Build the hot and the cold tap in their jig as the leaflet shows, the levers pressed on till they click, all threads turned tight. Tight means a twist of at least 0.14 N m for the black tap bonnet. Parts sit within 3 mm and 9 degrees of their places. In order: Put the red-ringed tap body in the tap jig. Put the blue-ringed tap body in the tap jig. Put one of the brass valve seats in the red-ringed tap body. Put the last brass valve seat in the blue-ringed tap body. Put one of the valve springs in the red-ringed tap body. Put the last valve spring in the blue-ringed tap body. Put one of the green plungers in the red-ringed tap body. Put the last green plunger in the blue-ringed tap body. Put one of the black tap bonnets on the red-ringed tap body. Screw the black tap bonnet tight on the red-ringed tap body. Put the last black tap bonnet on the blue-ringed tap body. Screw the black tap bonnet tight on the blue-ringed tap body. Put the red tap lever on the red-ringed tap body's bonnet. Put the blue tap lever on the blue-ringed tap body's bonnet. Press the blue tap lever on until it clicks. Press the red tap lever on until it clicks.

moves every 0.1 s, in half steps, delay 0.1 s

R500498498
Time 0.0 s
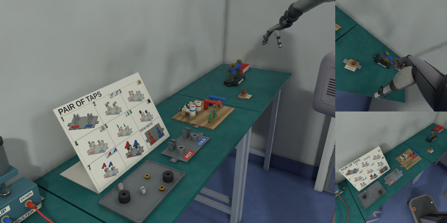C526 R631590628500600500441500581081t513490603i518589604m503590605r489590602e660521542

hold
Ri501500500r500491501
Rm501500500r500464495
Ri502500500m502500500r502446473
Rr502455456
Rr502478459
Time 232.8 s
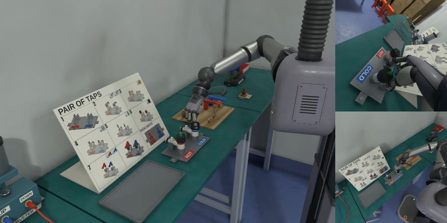C526 R523642513499600499438499421010t497524605i529554606m506537558r492536551e600576561

Ri494492498
Rt510504499i493493497
Rt510505499i492493497
Rt511505498i491493497
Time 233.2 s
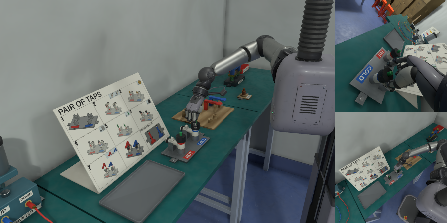C526 R523642512499600499438499421013t500522605i526556606m506537558r492536551e600576561

Rt511506499i491493498
Rt512508498i492492498
Rt510509498i493491498
Rt509510498
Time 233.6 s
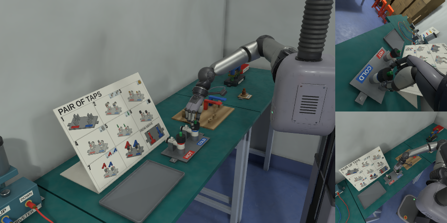C526 R523642512499600499438499421019t510517605i516559606m506537558r492536551e600576561

Rt503498500i496502500
Rt501495500i498504500
Ri500505500
Rt494497500i505503500
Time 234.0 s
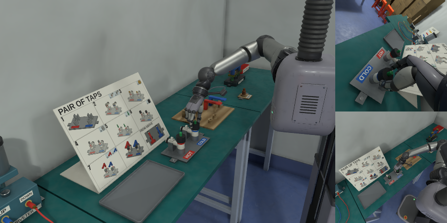C526 R523642513499600499438499421023t514514605i511562606m506537558r492536551e600576561

Rt487501500i513499500
Rt482505500i517494500
Rt484508499i514493500
Rt493509499i506492499
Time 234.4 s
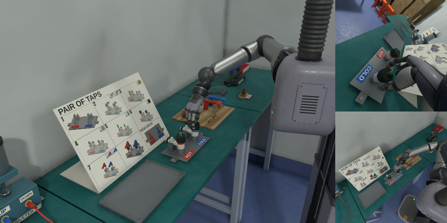C526 R523642513499600499438499421022t499515605i526561606m506537558r492536551e600576561

Rt503511500i499490499
Rt508512500i494488498
Rt509507500
Rt508506500i494492498
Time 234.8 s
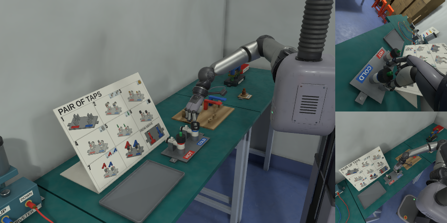C526 R523642513499600499438499421010t497523605i529554606m506537558r492536551e600576561

Rt509505500i494493498
Rt510505499i493494497
Rt511505499i491494497
Rt512506498i491493497
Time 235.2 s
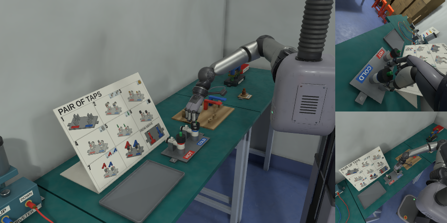C526 R523642513499600499438499421013t501521605i525556606m506537558r492536551e600576561

Rt512507498i491492498
Rt511508498i493491498
Rt510510498i495491498
Rt505499500i497500500
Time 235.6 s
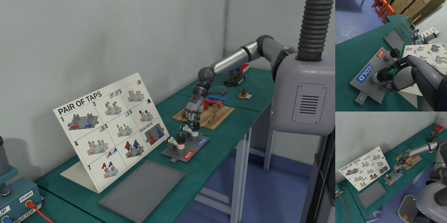C526 R523642513499600499438499421019t511517604i514560606m506537558r492536551e600576561

Rt503496500i498503500
Rt501495500i499505500
Rt497496500i502503500
Rt490499500i510501500
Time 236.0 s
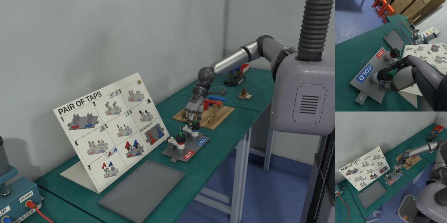C526 R523642513499600499438499421025t514514605i512564606m506537558r492536551e600576561

Rt483504500i516496500
Rt482507500i516493500
Rt489509500i509492500
Rt499510500i501490499
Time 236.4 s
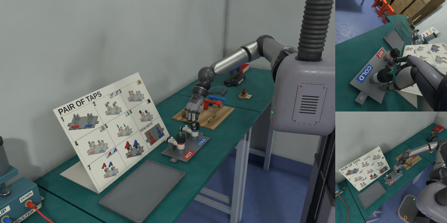C526 R523642513499600499438499421020t496516605i529560606m506537558r492536551e600576561

Rt506512500i495489498
Rt508511500i494489498
Rt509506500i495493498
Rt509505500i494493498
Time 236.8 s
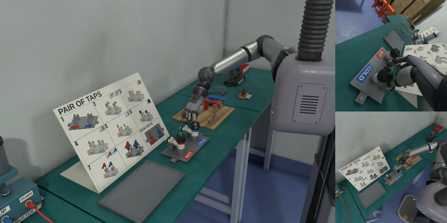C526 R523642513499600499438499421009t497524605i528554606m506537558r492536551e600576561

Rt510504499i493494497
Rt510505499i492494498
Rt512505499i492494498
Rt512507499i492493498
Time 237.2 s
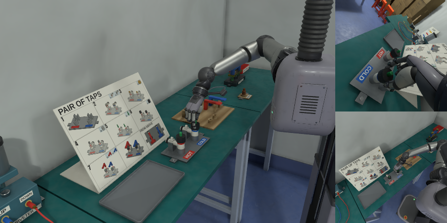C526 R523642513499600499438499421015t502520605i523557606m506537558r492536551e600576561

Rt512508498i493492498
Rt511509498i494491498
hold
Rt504498500i497502500
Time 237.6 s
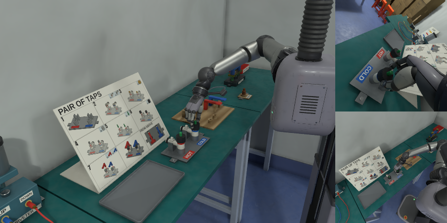C526 R523642513499600499438499421019t512517605i514560606m506537558r492536551e600576561

Rt501495500i498505500
Rt499495500i500505500
Rt493497500i507502500
R500500498t486502500i514498500
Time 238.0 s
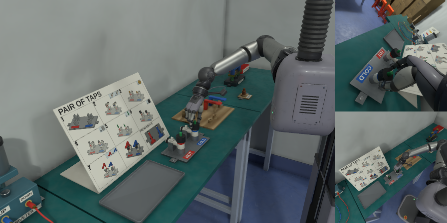C526 R523642513499600499438499421026t514513605i512564606m506537558r492536551e600576561

Rt482506499i517493499
Rt486509499i512492499
Rt494509500i504491499
Rt503511500i497490499
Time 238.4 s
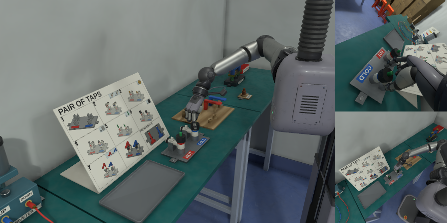C526 R523642513499600499438499421017t495518604i530558605m506537558r492536551e600576561

Rt508512500i494489498
Rt509507500
Ri494493498
Rt509504500i493493498
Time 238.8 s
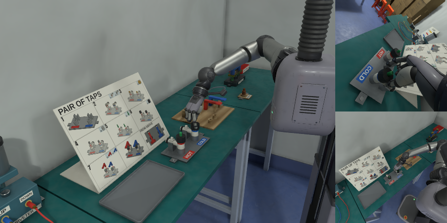C526 R523642513499600499438499421010t498524605i528554605m506537558r492536551e600576561

Rt510504499i492494498
Rt511505499i492494498
Rt512506498i492493497
Rt512507498i492493497
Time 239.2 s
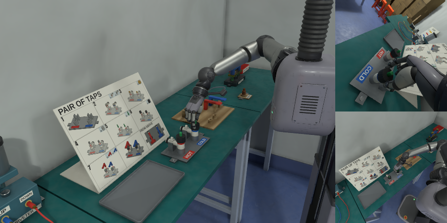C526 R523642512499600499438499421016t503519605i522558606m506537558r492536551e600576561

Rt511508498i493491498
Rt509510498i495491498
Rt504499500i496501500
Rt502496500i498504500
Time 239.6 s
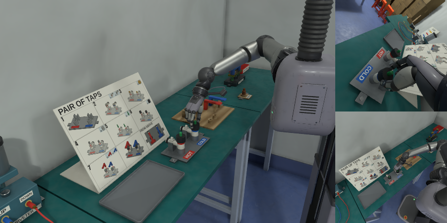C526 R523642513499600499438499421019t513517605i513560606m506537558r492536551e600576561

Rt501495500i499505500
Rt496496500i504503500
Rt488499500i511500500
Rt483504500i517495500
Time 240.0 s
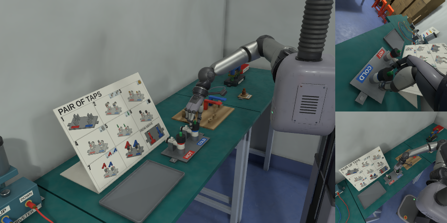C526 R523642513499600499438499421026t512513605i514565606m506537558r492536551e600576561

Rt483508499i515493500
Rt491509500i508492500
Rt500511500i500490499
Rt507512500i495488498
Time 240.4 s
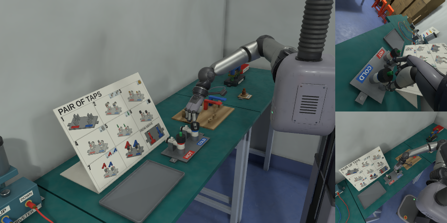C526 R523642513499600499438499421016t495519604i530557606m506537558r492536551e600576561

Rt510508500i494490498
Ri494492498
Rt508505500i493493498
Rt509505500i492493498
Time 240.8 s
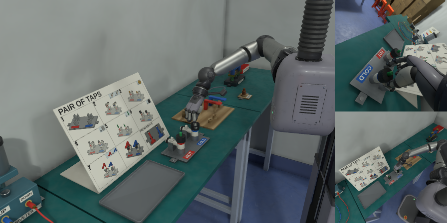C526 R523642512499600499438499421011t499523605i528555606m506537558r492536551e600576561

Rt511505499i492494497
Rt512506498i492493497
Rt512507498i492492497
Rt512508498i492492498
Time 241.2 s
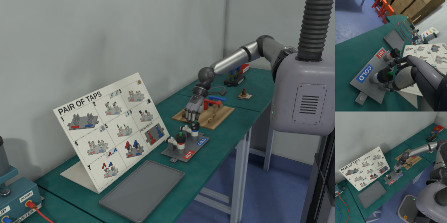C526 R523642512499600499438499421016t504519604i521558606m506537558r492536551e600576561

Rt512508498i494491498
Rt508498500i495501500
Rt506495500i497503500
Rt504493500i498505500
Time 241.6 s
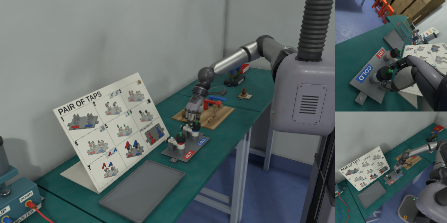C526 R523642513499600499438499421019t511518604i513560606m506537558r492536551e600576561

Rt500495500i501504500
Rt492498500i508502500
Rt485503500i515497500
Rt482507500i517493500
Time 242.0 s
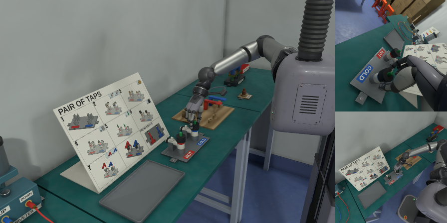C526 R523642513499600499438499421026t509512604i516564606m506537558r492536551e600576561

Rt488509500i511492500
Rt497510500i503491499
Rt505512500i496489498
Rt508511500i494489498
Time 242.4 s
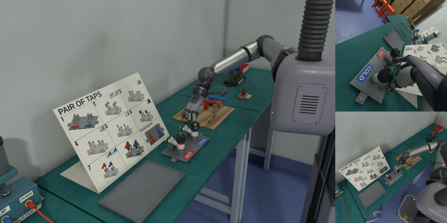C526 R523642513499600499438499421012t496522604i529555605m506537558r492536551e600576561

Rt509507500i495492498
Rt509506500i494493498
Rt509505500i493493498
Rt510505499i492494498
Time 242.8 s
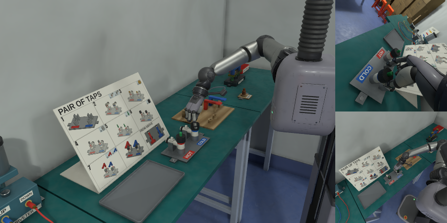C526 R523642513499600499438499421011t499523605i528555606m506537558r492536551e600576561

Rt512505499i491494498
Rt513505498i491493497
Rt514506499i491492498
Rt514507499i493491498
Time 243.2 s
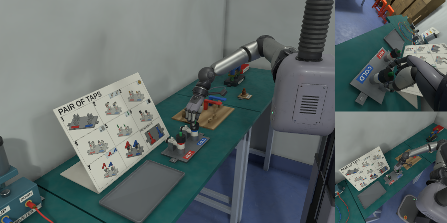C526 R523642512499600499439499421016t503520604i520559606m506537558r492536551e600576561

Rt513508499i495491498
Rt509506499i497492498
Rt508500500i497498499
Rt507494500i497504499
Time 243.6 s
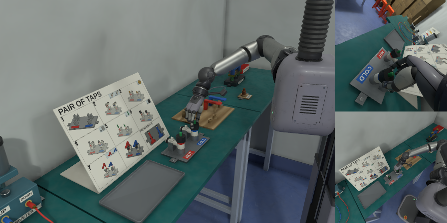C526 R523642512499600499439499421019t507518604i514560606m506537558r492536551e600576561

hold
Rt502496500i499504500
Rt500498500i501502500
Rt499499500
Rt500501500i499500500
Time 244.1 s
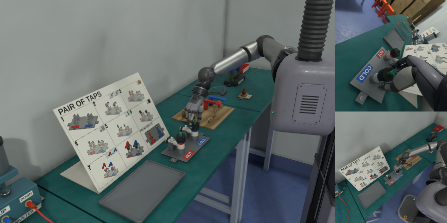C526 R523642513499600499438499421027t514512604i512565605m506537558r492536551e600576561

R500500498t500501500i499500500m500500501r500499501
Rt499501500i500501500m500499504r500499503
Rr500499504
Rt499505500i501494500r500499503
Ri501495500
Ri501495500
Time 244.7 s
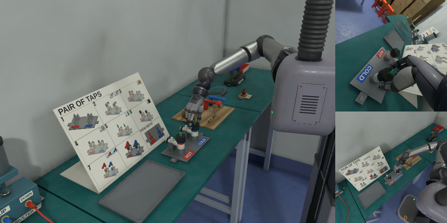C526 R523642513499600499438499421025t513514604i512565605m506536562r492534555e600576561

Rt500499500i500499500
Rt501506499i501492499r500500499
Rt501513498i501486497m500500497r500500497
R500498498500502500500t501518496i502483495
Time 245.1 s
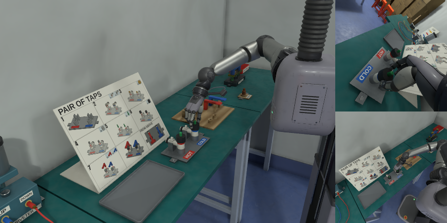C526 R523642513499600499438499421021t513516604i513561605m506536562r492534555e600576561

R500498498500512500500
R500498498500522500500t501518496i502483496m500500497r500500498
R500500498500528500500r500500498
R502500498500530500500t502518496m500500497r500500498
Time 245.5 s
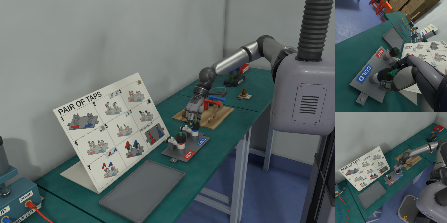C526 R523642513499600499433499425018t512517604i512559605m506537559r492534552e601576561

R500500498500532500500i503483495m500500497r500500498
R500500500500532500500
R500500500500530500500t506517496m500500498r500500498
R500500500500528500500
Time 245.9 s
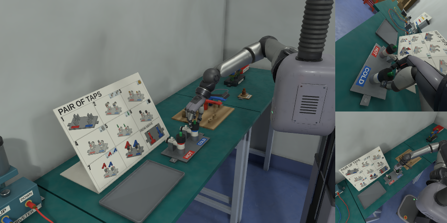C526 R523642512499600499420499439018t509518604i514559605m506537555r492534550e603577561

R500500500500522500500t508518496m500501498r500501498
R500500500500518500500
R500500498500498500500t511518496
hold
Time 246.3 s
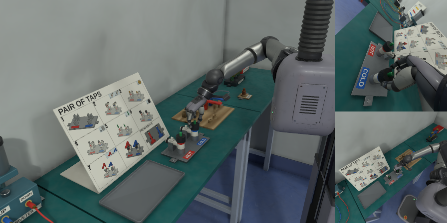C526 R523642512498600499413498451018t507518604i515559605m506537553r492535548e605577561

Rr500501499
hold
Rt511518495i500484495
Rt510515497i500486496
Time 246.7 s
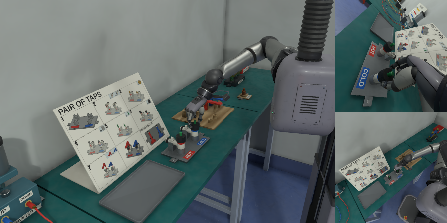C526 R523642512499600499415498448018t509518604i515559605m506538553r492536547e604577561

Rt504506499i499494499
R500498500t499499500i501500500
Rt500498500i501501500
Rt500497500i501503500
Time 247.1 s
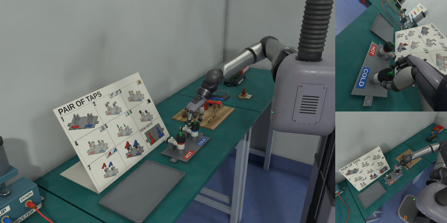C526 R523642512499600499415498448019t509517604i514560606m506538553r492536547e604577561

Rt500496500i500504500
Rt502494500i499507500m500499504r500499503
Ri498506500m500499506r500499504
Rt503497500m499499507r500499504
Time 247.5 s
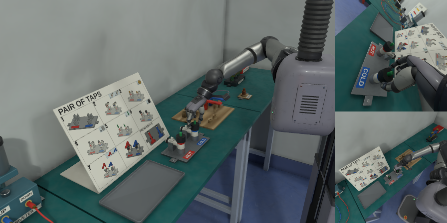C526 R523642513499600499414498449026t509513604i515565606m506537553r492536547e604577561

Rm499500505r500499505
Ri499500500m500500504r500499505
hold
hold
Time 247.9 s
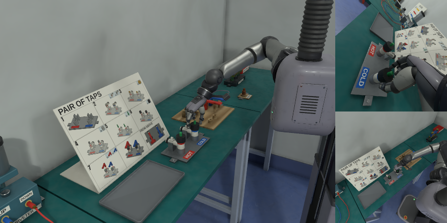C526 R523642513499600499414498449030t512510604i513569606m505536561r492534553e604577561

Rm500500501
R500498498
R500486498t501500501
R500468498502500498500
R500460498t501500500
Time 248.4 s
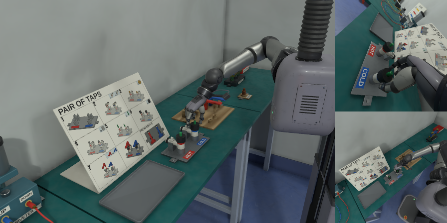C526 R523641513499600499414498449030t512510605i513568606m505536563r492534555e605577561

R500462496502500498500
R500474498
R500486498
hold
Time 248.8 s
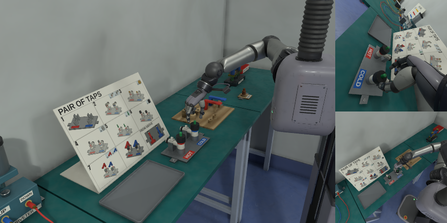C526 R523635512500600500414500449030t513510604i513568606m505536563r492534555e606576561

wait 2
Ri500501500
Rt500496501i501505501m499500507
Rt500489501i503512501m499506524
Rt500483499i505516499m499528538
Rt500484498i504515497m501549534
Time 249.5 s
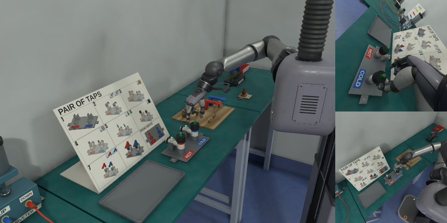C526 R523634512500600500414500449037t513506605i514574607m504536571r492534555e606576561

Rt500489498i502510498m501542520
Ri503505499m500528504
Rm500514500
hold
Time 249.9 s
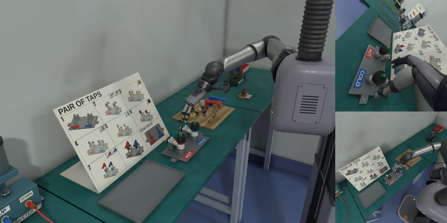C526 R523634512500600500414500449081t512490603i518589604m505582606r492534555e606576561

Rm500504500
R500496502t500511501i500494501m500491500
R503488508t500517501i500488501m500488500
R505482520500496500500t500515501i500487501m500488500
